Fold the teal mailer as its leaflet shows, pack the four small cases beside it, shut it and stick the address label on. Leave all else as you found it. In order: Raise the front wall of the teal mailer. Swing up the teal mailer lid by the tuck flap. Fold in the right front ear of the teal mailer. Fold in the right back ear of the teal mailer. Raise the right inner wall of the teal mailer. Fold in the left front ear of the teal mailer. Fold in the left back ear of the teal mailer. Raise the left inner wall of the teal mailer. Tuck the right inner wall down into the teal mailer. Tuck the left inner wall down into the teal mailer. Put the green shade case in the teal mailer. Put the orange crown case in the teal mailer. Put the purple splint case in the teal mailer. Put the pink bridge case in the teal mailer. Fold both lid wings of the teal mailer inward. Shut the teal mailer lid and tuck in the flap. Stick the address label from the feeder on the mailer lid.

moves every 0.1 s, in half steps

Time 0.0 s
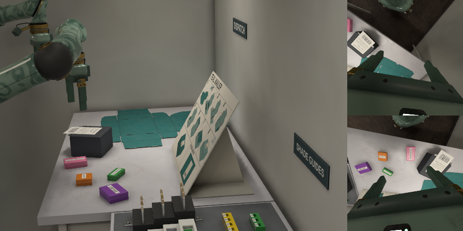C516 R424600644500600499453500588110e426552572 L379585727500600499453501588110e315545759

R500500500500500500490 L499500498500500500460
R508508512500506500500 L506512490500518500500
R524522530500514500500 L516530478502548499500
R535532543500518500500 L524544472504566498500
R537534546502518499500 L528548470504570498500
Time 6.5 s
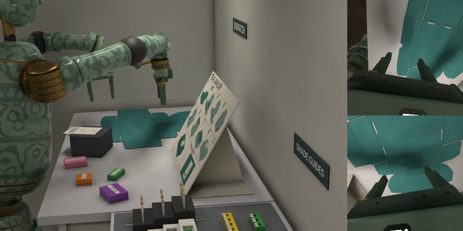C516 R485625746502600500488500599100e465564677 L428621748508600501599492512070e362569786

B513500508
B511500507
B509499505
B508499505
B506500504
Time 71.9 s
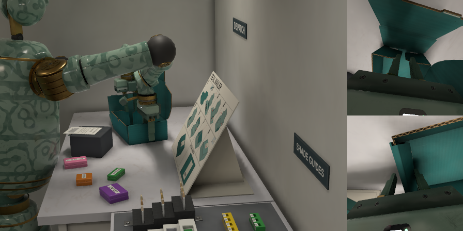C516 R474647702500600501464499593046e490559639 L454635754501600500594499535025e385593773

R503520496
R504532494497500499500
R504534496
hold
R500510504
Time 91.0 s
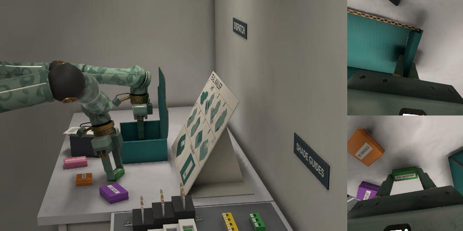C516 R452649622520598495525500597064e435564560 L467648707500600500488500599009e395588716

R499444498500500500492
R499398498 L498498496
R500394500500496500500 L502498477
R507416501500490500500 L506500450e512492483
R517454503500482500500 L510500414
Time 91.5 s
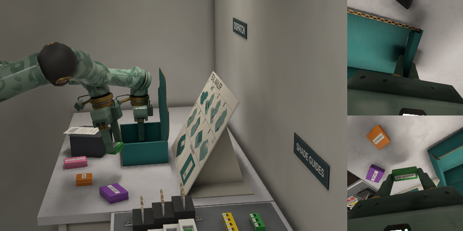C516 R454627622520598496519500598064e432551556 L467648699500600500487500599009e396587714

R524484503500476500500 L510498383500500500500
R526496503500474500500 L500498372500498500500
R526496503500474500500 L486498375
R524496503501474497500 L464498388500496500500
R524500503501474497500 L447500408499496498500
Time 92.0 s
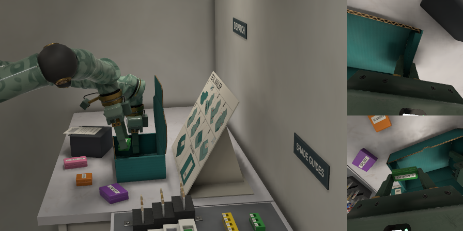C516 R461626623521598501497500600064e432551555 L464648669500600500485500599009e401587705

R527520504500478500500 L447500444
R530544505500484500500 L460502478
R532580506500492500500 L478502496
R534602505
R522582504
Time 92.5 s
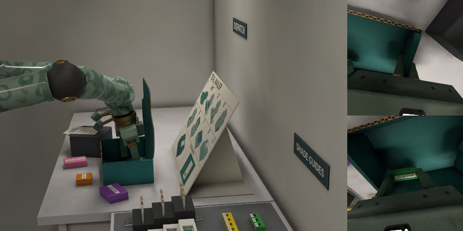C516 R469642624520598503484500599064e435563559 L455648661500600499484501599009e400586708

R505546502501500497500
R498520501
hold
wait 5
L501500502502498499500
hold
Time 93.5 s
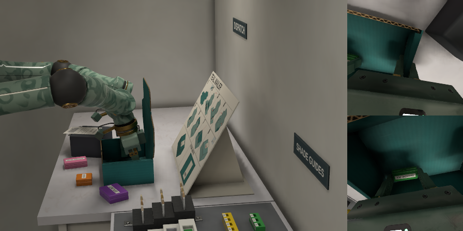C516 R470649625521598503484500599064e435567560 L455648661500600499484501599009e400586708

hold
R498500501500500500510 L498500501500500500519
hold
hold
L500498500
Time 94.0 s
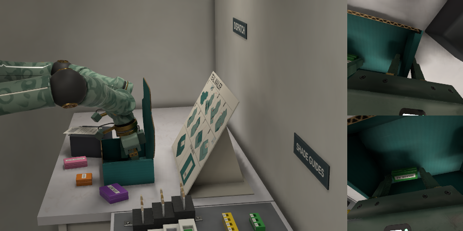C516 R470649625521598503484500599074e435567560 L455648661500600499484501599028e400586708

R497490499 L500490500
R486452498 L500448500
R472410494 L498404501
R466394490 L489392496501500497500
R468402481498498501500 L476408488501500497500
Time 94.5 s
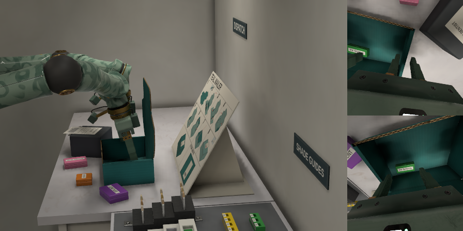C516 R465633624521598504484500599074e433556556 L455631661501600500484500599028e400576709

R472438449498486501500 L452446466502500495500
R476476413500474500500 L428482442504500489500
R479494392501468502500 L433496417503500487500
R479498387498468501500 L449500400501502488500
R479504392498468501500 L461504392502502490500
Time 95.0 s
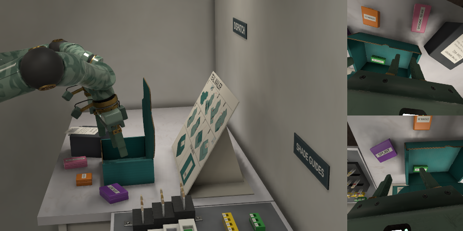C516 R459624604520598508465500594074e427550530 L441624647510599502484500599028e400568707

R480514403498470501500 L464504390502502490500
R486546433498480501500 L466504389501502488500
R492572466 L470510396499502489500
R496554488 L483542421499502494500e521526431
R498518496500500500500 L493568445e517552449
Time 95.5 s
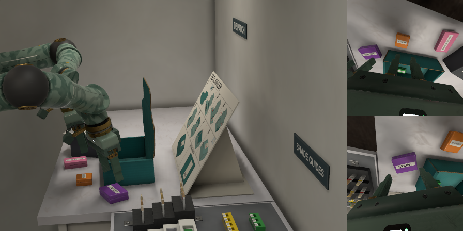C516 R455636586518598511449500586074e424556516 L431629616520598503486499599028e408566685

L497548472499502498500
L498516492
hold
hold
hold
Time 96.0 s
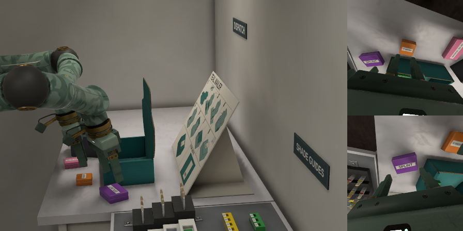C516 R455636586518598511448500586074e423556516 L431635612521598503487500599028e409571682

hold
L498500501500500500540
L498500501500500500540
L498500501500500500524
hold
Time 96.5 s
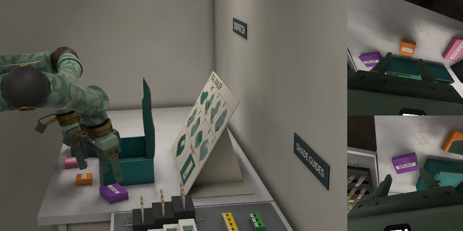C516 R455636586518598511448500586074e423556516 L431635612520598503487500599070e409571682

L497512499500498500500
L495536498
L493554499500496500500
L493560499
L493544499499498498500
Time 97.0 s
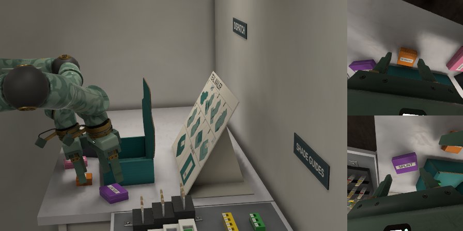C516 R455636586518598511448500586074e423556516 L430647612520598504484500599070e409578681

L496520500
hold
hold
hold
R500500500500500500524 L500498500500500500471
hold
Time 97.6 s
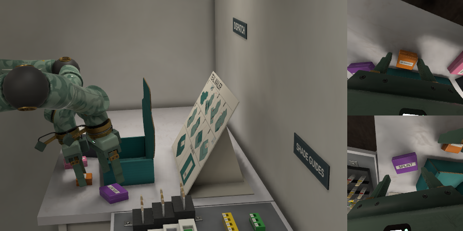C516 R455636586518598511449500586096e423556516 L430649612521598503484500599052e409580681

hold
L497500499
hold
L498500501500500500494
R498512501 L500472500
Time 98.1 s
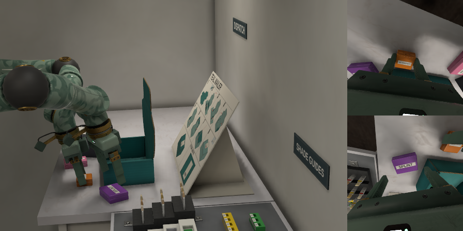C516 R455637586518598511448500586098e424556516 L429648612521598503484500599045e409579681

R497536499500502500500 L500424500
R496554497500504500500 L502394504e496430506
R494560496500504500500 L505390506e492432511
R495546498 L523418528
R497520499 L553460561
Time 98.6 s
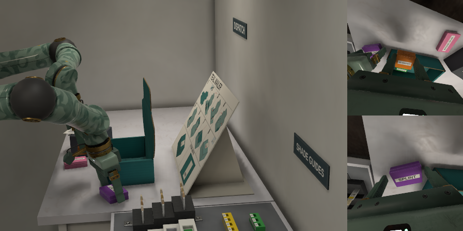C516 R454650585518598510451500587098e426563518 L434624617521598503484500599045e408564684

L570490581
L578500588
L578500588
L576500587
L570516577502500499500
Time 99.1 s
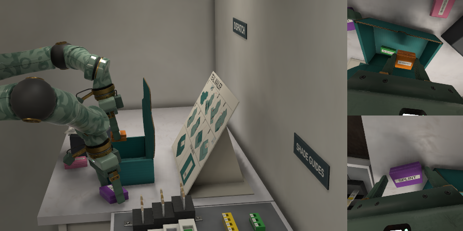C516 R454650586518598510451500587098e426563518 L453624638520598503484501599045e404569699

L559546555
L549574531
L540596513
L529590503
L511562499
